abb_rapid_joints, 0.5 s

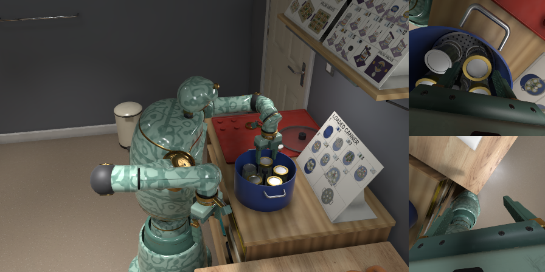R joints 66 137 -37 141 -86 102 -168, 229 -419 196, 0 0 -100, -48 -88 0, 110. L joints 100 23 -74 110 143 -134 -102, 440 65 128, -1 1 -100, 86 51 -1, 70. Torso joints 228. Base. Camera 319 -1267 1100, -9 83 -54, 99 10 -1
T_ROB_R: MoveAbsJ [65.7,136.9,-37.0,140.6,-86.2,101.6,-168.3], vmax, fine, tool0;
T_ROB_R: g_MoveTo 110.0;
T_ROB_L: MoveAbsJ [100.1,23.1,-73.5,110.1,143.3,-134.2,-102.4], vmax, fine, tool0;
T_ROB_L: g_MoveTo 70.5;
Set_torso [228.1];
Set_base [0.0,0.0,0.0];

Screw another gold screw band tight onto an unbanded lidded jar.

T_ROB_R: MoveAbsJ [65.6,136.7,-37.1,140.6,-86.3,101.5,-168.1], vmax, fine, tool0;
T_ROB_L: MoveAbsJ [112.5,25.0,-86.8,110.0,139.5,-115.2,-54.7], vmax, fine, tool0;
T_ROB_L: g_MoveTo 46.5;
Set_base [0.1,-0.1,0.0];
